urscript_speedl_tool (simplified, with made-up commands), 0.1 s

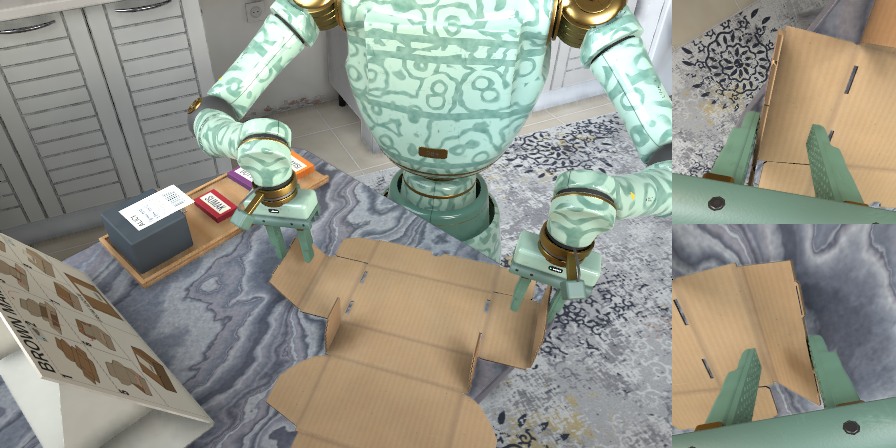R -104 691 741, 12 99 -4, -93 13 35, 41. L 264 694 603, -14 99 3, -92 -14 36, 40. Base. Camera 752, -3 65 76, 100 5 0

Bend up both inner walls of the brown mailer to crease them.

right: speedl(in_tool([0.003, -0.077, 0.008, 0.00, 0.00, 0.00]), a=5)
right: rq_move(162)
left: speedl(in_tool([-0.002, 0.076, 0.011, 0.00, 0.00, 0.00]), a=5)
left: rq_move(163)
set_base([0.000, 0.000, 0.00])
